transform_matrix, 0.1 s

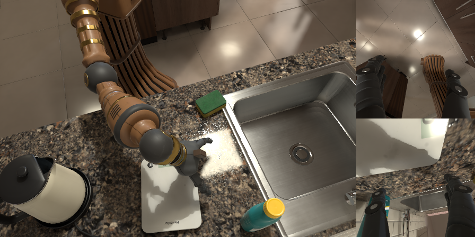R 682 -548 61, 39 31 -87, -50 86 8, 126, tips 0 -76 145, 23 68 149, 0 74 147, -23 74 147. L 435 370 204, 0 0 -100, 0 -100 0, 126, tips 0 76 145, 23 -74 147, 0 -74 147, -23 -74 147. Camera 763 -778 776, -27 41 -87, 88 47 -6
right matrix: -0.769 -0.505 0.392 0.682 -0.408 0.860 0.306 -0.548 -0.491 0.075 -0.868 0.061; gripper: 0.126; thumb: 0.000 -0.076 0.145; index: 0.023 0.068 0.149; middle: 0.000 0.074 0.147; ring: -0.023 0.074 0.147
left matrix: 1.000 0.002 -0.001 0.435 0.002 -1.000 0.001 0.370 -0.001 -0.001 -1.000 0.204; gripper: 0.126; thumb: 0.000 0.076 0.145; index: 0.023 -0.074 0.147; middle: 0.000 -0.074 0.147; ring: -0.023 -0.074 0.147

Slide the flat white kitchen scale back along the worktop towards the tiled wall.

right matrix: -0.768 -0.507 0.390 0.677 -0.409 0.858 0.309 -0.529 -0.492 0.078 -0.867 0.099; index: 0.023 0.074 0.147
left matrix: 1.000 0.001 0.000 0.435 0.001 -1.000 0.000 0.370 0.000 0.000 -1.000 0.204
